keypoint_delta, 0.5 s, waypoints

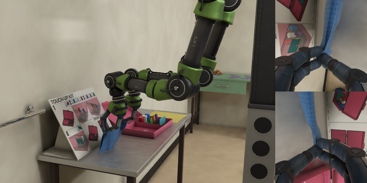R -67 436 1658, -44 88 17, -82 -47 31, 0, tips 0 -8 145, 12 2 146, -12 1 146. L -133 437 1485, -43 89 17, 83 46 -31, 0, tips 0 5 145, 12 -7 146, -12 -6 146. Base. Camera 1418, 0 17 99, 100 -2 0

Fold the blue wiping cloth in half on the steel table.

R583572469494496502494496502t500524486i500482490m500482490 L583572469494496502494496502t500475484i500520489m500519490 B500500500
